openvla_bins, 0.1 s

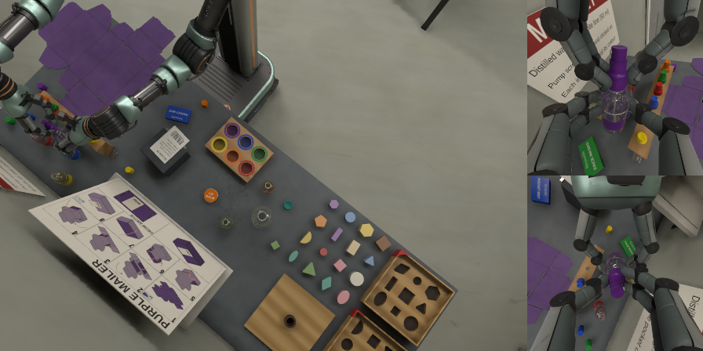R -617 -142 1075, 24 49 84, -15 87 -46, 12, tips 0 -15 145, 12 15 146, -12 13 146. L -598 -117 1111, -83 10 55, 19 -87 45, 31, tips 0 24 145, 12 -24 146, -12 -24 146. Base. Camera 1303, 0 -17 -99

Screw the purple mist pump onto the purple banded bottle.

129 128 127 138 148 164 1 128 128 128 128 128 128 128 128 128 128 128 128 128 128 128 32 128 128 128 128 128 128 128 128 128 128 128 128
